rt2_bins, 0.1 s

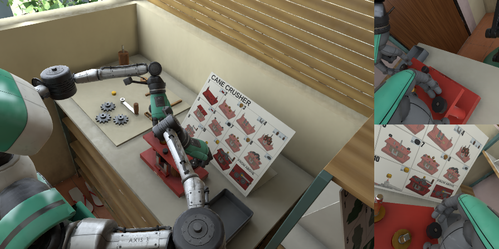R 534 -219 135, 0 1 -100, 81 -59 -1, 44, tips 15 17 125, 23 77 125, 6 76 126, -10 40 66, -21 39 60. L 555 -14 135, -1 0 -100, 52 86 0, 44, tips 15 -17 124, 23 -76 125, 6 -76 125, -10 -40 66, -21 -39 59. Base. Camera 47 -529 846, 59 43 -68, 66 -75 9

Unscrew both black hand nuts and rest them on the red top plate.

0 128 128 128 128 128 125 137 128 128 128 128 128 128 128 128 128 128 128 128 128 128 128 128 128 128 127 127 125 138 128 128 128 128 128 128 128 128 128 128 128 128 128 128 128 128 128 128
